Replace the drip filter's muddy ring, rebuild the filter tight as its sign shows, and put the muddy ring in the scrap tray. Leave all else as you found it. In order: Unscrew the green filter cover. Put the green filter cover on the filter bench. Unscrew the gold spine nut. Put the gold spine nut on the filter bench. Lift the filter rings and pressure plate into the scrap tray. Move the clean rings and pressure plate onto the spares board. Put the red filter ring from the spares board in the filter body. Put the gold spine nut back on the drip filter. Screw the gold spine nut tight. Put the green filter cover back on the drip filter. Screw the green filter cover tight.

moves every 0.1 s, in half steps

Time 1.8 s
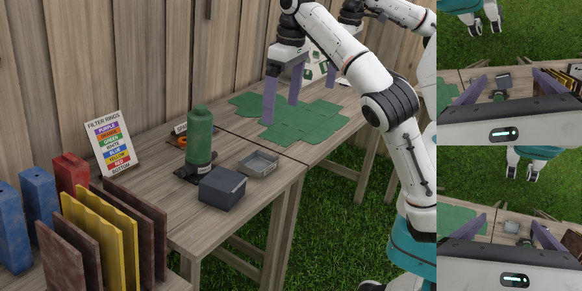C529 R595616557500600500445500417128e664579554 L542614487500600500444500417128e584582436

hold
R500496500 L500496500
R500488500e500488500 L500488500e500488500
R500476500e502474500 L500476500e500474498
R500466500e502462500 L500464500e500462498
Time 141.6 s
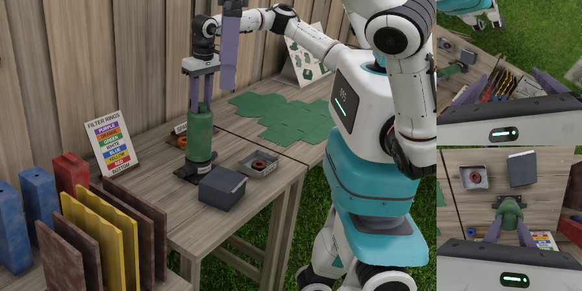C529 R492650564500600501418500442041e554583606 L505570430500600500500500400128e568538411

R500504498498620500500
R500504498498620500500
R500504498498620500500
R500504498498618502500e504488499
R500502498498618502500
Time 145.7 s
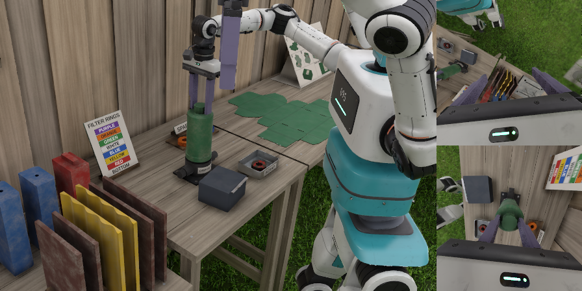C529 R492650564500600500422500563051e554584606 L505570430500600500500500400128e568538411

R500500500500382500500
R500498500500382500500
R500500500500380500500
R500500500500380500500e502504502
R500500500500382500500
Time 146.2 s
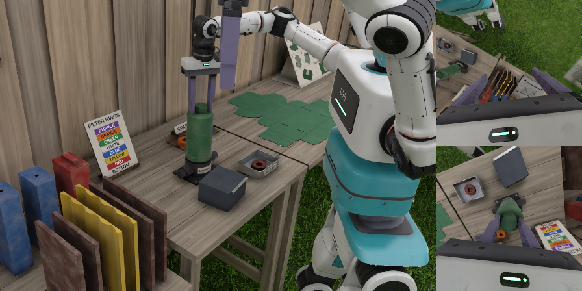C529 R492651564500600500415500448051e554586607 L505570430500600500500500400128e568538411

R500500500500382500500
R500502500502382500500
R500500500502386500460e496502497
R500500500500404500460
R500498500500432500460
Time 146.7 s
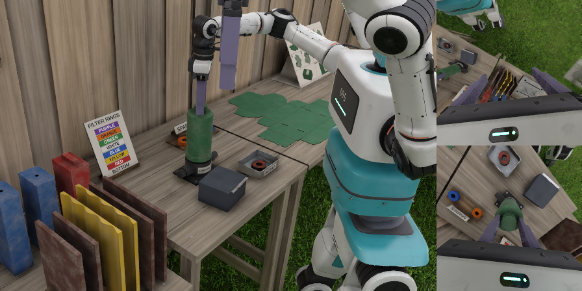C529 R492650564500600500502500400046e553587607 L505570430500600500500500400128e568538411

R500500500500486500460
R500500498500540500490
R500500498500584500490
R500500498500608500490e502488498
R500500498500618500500
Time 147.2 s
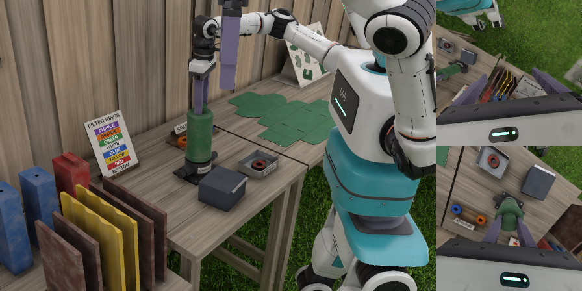C529 R492650564500600500461500408041e553587607 L505570430500600500500500400128e568538411

R500500498500618500500
R500500500500618500500
R500500500500618500500e502490498
R500500500500618500500
R500500500498618500500
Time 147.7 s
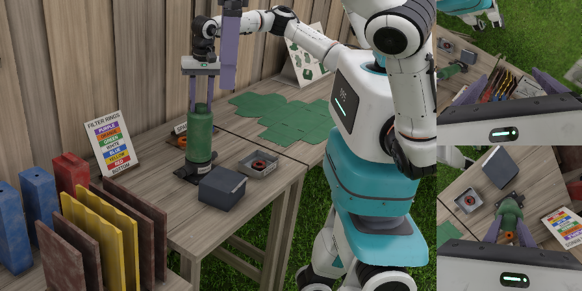C529 R492651564500600500400500494041e553584606 L505570430500600500500500400128e568538411

R500500500498620500500e502490498
R500500500500620500500
R502500500500618500500
R502500500500618500500
R502500498500618500500e504488499
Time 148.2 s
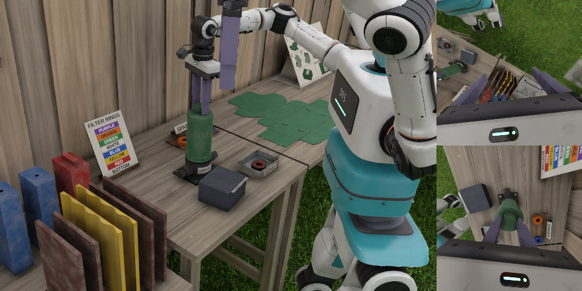C529 R491651564500600500451500587041e554583606 L505570430500600500500500400128e568538411

R502500498500618500500
R502500498500618500500
R502500498500618502500e504488499
R502500498500618502500
R502500498500618500500
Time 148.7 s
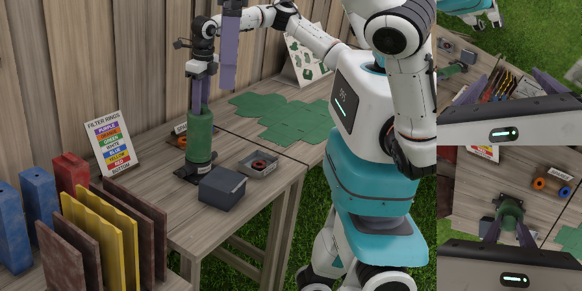C529 R491651564500600500556500583041e554579605 L505570430500600500500500400128e568538411

R502500498498620500500e503486496
R502500498500620500500
R502500498500618500500
R502500498500614500500
R500500498500596502500
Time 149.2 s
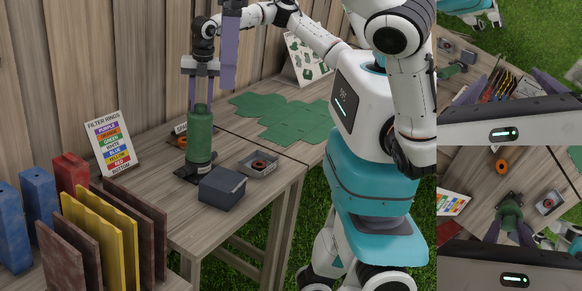C529 R492651564501600500599500487041e555576604 L505570430500600500500500400128e568538411

R500500498500572502500e503488496
R500500498500540502500
hold
hold
R500500498500498502511
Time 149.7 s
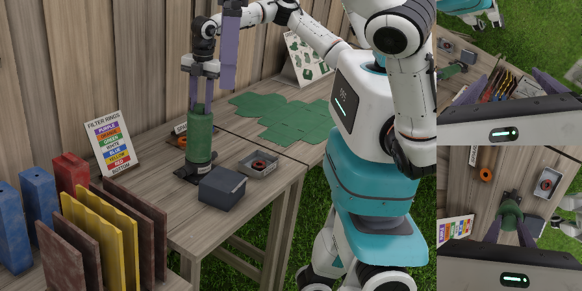C529 R492651564501600500589500455041e555575603 L505570430500600500500500400128e568538411

R500500498500492502500
R500500498500470502500
R500500498500444502500
R500500500500416500500
R500500500500394500500
